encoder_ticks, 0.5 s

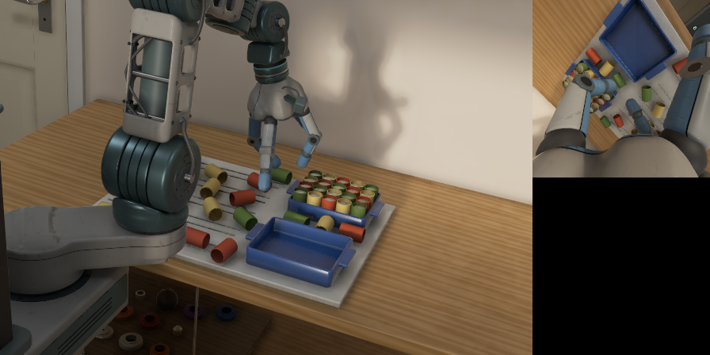R joints 53 -51 0 118 24 53 -114, 486 -235 174, 10 -25 -96, -3 97 -25, 31, tips 0 -25 158, 124 0 138, 0 25 157, -124 0 138. Torso joints 536. Base. Camera -736 -620 764, 85 29 -44, 37 -93 9
2649,1464,2054,3393,2317,2647,755,31,0,-25,158,124,0,138,0,25,157,-124,0,138,536,0,0,2048

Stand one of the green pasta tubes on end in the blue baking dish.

2612,1429,2094,3465,2379,2498,803,32,0,-25,158,124,0,138,0,25,158,-124,0,138,536,0,0,2048
